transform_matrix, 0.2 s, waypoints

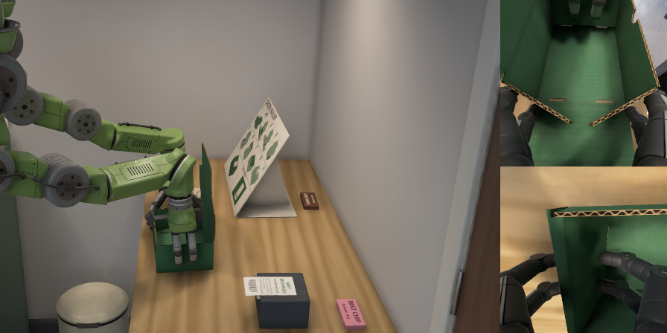R 495 -31 30, 7 -1 -100, 14 99 0, 37, tips 18 -27 133, 18 26 133, -18 23 129, -18 -25 129. L 520 168 31, -9 -70 -71, -99 13 0, 126, tips 18 78 144, 18 -84 141, -18 -69 147, -18 69 147. Base. Camera 161 -1429 861, 31 87 -37, 95 -32 4
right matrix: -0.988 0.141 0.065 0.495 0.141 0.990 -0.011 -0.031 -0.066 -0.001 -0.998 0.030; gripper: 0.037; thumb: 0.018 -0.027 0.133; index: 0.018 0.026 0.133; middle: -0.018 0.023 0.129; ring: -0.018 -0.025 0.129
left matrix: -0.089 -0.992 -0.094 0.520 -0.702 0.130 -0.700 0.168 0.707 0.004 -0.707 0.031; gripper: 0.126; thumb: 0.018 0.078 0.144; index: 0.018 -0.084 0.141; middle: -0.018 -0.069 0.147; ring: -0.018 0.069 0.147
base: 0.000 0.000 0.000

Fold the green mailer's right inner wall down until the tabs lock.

right matrix: -0.988 0.141 0.067 0.495 0.141 0.990 0.000 -0.033 -0.066 0.010 -0.998 0.024; gripper: 0.005; thumb: 0.018 -0.015 0.128; index: 0.018 0.005 0.122; middle: -0.018 0.004 0.121; ring: -0.018 -0.004 0.120
left matrix: -0.090 -0.992 -0.093 0.520 -0.705 0.129 -0.697 0.168 0.704 0.002 -0.711 0.031; thumb: 0.018 0.075 0.146; index: 0.018 -0.080 0.143; middle: -0.018 -0.068 0.147; ring: -0.018 0.068 0.148
